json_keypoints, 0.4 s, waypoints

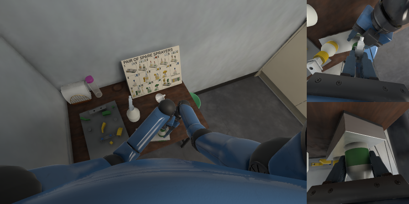R 362 -87 69, -46 62 -64, -80 -60 -1, 56. L 364 -90 191, -2 1 -100, -45 -89 0, 17. Base. Camera 94 -6 990, 47 -5 -88, -10 -100 0
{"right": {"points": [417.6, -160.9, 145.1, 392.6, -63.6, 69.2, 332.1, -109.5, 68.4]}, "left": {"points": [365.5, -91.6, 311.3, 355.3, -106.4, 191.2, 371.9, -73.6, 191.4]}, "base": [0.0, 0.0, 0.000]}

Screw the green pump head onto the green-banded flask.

{"right": {"points": [417.1, -161.4, 144.8, 399.3, -59.2, 69.0, 325.6, -114.1, 68.0]}, "left": {"points": [365.6, -91.7, 311.0, 359.4, -99.1, 190.9, 368.3, -81.2, 191.0]}, "base": [-0.1, 0.1, 0.000]}
